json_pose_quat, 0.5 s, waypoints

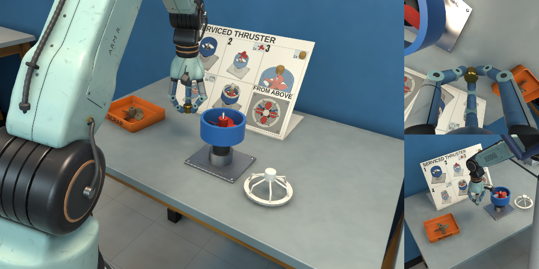R 401 308 111, 1 0 -100, -37 93 0, 19, tips 0 -19 146, 15 8 146, -15 9 146. Base. Camera -88 -391 521, 53 68 -51, 80 -60 2
{"arm": {"position": [0.401, 0.308, 0.111], "rotation": [0.005, -0.186, 0.983, 0.001], "gripper": 0.019, "thumb": [0.000, -0.019, 0.146], "index": [0.015, 0.008, 0.146], "middle": [-0.015, 0.009, 0.146]}, "base": [0.000, 0.000, 0.000]}

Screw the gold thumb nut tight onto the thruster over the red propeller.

{"arm": {"position": [0.403, 0.244, 0.171], "rotation": [0.003, -0.551, 0.834, -0.004], "gripper": 0.005, "thumb": [0.000, -0.006, 0.140], "index": [-0.003, -0.002, 0.136], "middle": [0.001, 0.000, 0.136]}, "base": [0.000, 0.001, 0.000]}
